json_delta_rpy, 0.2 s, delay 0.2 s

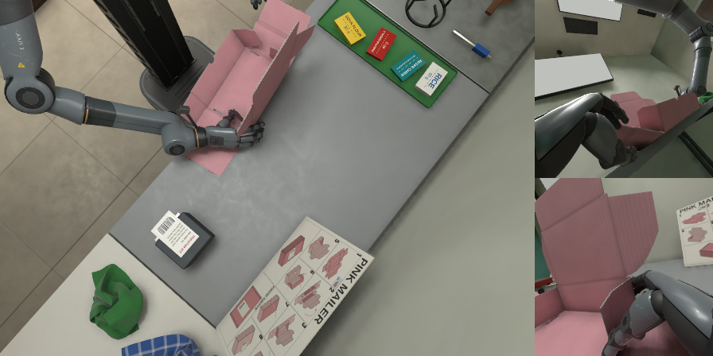R 518 -101 28, 2 85 -53, 95 15 27, 96, tips 17 -10 121, 29 106 124, 6 105 125, -18 104 121. L 288 218 36, 70 -61 -37, -27 25 -93, 42, tips 17 -18 123, 26 -76 125, 6 -76 124, -15 -77 121. Base. Camera 767 -300 1011, -8 11 -99, 77 64 1

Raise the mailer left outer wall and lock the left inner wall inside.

{"right": {"index": {"index_x": -0.2, "index_y": -1.7, "index_z": 0.5}}, "left": {"position": {"x": 15.1, "y": -0.7, "z": -2.6}, "grip": 0.44}}
